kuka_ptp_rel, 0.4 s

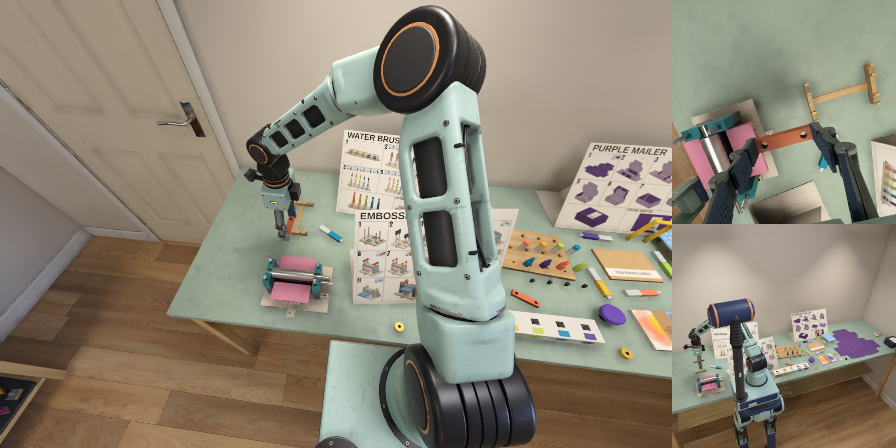R joints -11 45 40 98 -37 50 -20, 427 332 154, 1 0 -100, 100 -4 1, 75. Torso joints 427. Base. Head 6 53. Camera -6 143 755, 60 6 -80, 11 -99 0

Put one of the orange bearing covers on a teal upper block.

PTP_REL {A1 -5.13, A2 -6.78, A3 3.88, A4 9.00, A5 1.62, A6 -1.67, A7 10.31}
GRIP(66.9)
